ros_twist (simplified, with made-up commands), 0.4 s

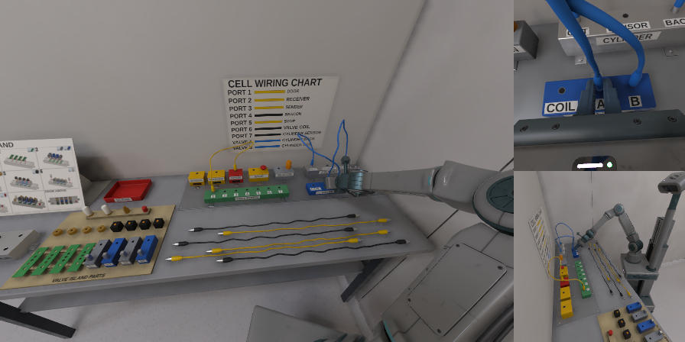R 670 2 55, 71 25 -66, 34 -94 1, 11. Base. Head 14 37. Camera 8 172 579, 77 20 -61, 25 -97 0

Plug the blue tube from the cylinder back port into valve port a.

twist: {linear: {x: 0.003, y: 0.001, z: -0.004}, angular: {x: 0.00, y: 0.00, z: 0.00}}
gripper: {position: 0.022}
cmd_vel: {linear: {x: 0.000, y: 0.000}, angular: {z: 0.000}}
head: {pan: 0.00, tilt: 0.00}
